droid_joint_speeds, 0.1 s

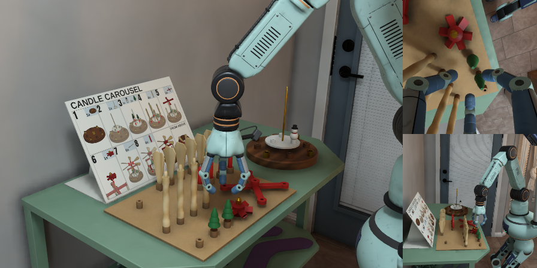R joints -29 18 119 -8 37 -93, 355 200 944, 1 -1 -100, -62 79 -1, 44, tips 0 -30 147, 26 15 147, -26 15 147. Torso joints 277. Base. Camera -200 1002 1436, 58 -74 -35, -79 -62 2

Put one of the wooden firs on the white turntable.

[-0.26, 0.26, -0.18, -0.04, -0.01, 0.26, 0.69, 0.000, 0.000, 0.000, 0.000, 0.000, 0.000, 0.000, 0.000, 0.000, 0.000, 0.000, 0.000, 0.00]
